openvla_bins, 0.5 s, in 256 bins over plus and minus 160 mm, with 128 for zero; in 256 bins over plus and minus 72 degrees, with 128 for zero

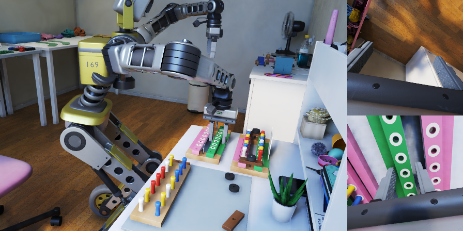R 158 83 995, -5 94 35, -94 -16 29, 35. L 176 -296 1322, -6 94 35, -2 -35 94, 110. Base. Camera 448, 5 -94 -35

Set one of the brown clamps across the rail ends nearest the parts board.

129 113 105 127 138 132 82 128 128 128 128 128 128 255 128 128 128
